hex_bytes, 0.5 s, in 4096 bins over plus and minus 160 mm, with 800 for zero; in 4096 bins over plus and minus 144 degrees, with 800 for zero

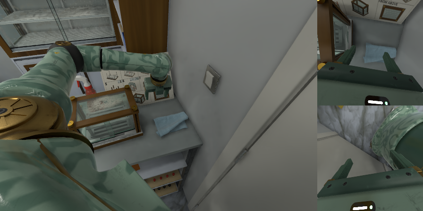R 158 876 -284, 1 100 1, -91 1 42, 110. L -11 457 526, -9 95 29, 97 2 22, 80. Base. Camera 1517, 0 71 71, 100 0 0

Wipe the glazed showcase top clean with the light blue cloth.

800800800800800800001528B5BAB280172B7D944E800800800
